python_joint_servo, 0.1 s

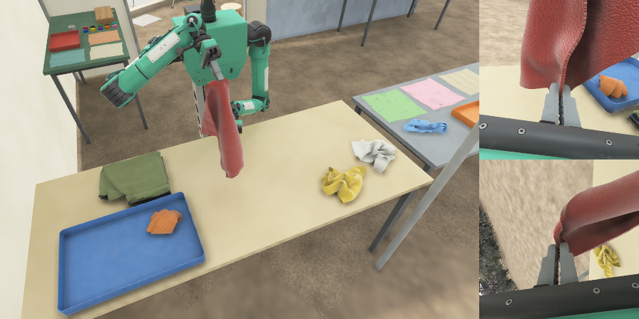R joints 93 35 -55 123 60 -103 156, 559 -112 1336, 78 14 -60, -60 -9 -80, 4. L joints 4 3 -47 119 -31 -46 31, 517 -80 980, 90 -40 -17, -41 -91 0, 3. Torso joints 690. Base. Camera 1454 -362 1870, -66 23 -72, 35 94 -2
right.servo_j([1.631, 0.603, -0.967, 2.153, 1.044, -1.800, 2.715])
right.gripper.move(0.004)
left.servo_j([0.064, 0.050, -0.817, 2.080, -0.533, -0.805, 0.547])
left.gripper.move(0.003)
torso.move(0.690)
base.move(0.000, 0.000, 0.000)

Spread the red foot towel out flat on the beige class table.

right.servo_j([1.631, 0.599, -0.958, 2.126, 1.084, -1.822, 2.723])
right.gripper.move(0.000)
left.servo_j([0.178, 0.201, -0.817, 2.139, -0.244, -0.822, 0.484])
left.gripper.move(0.000)
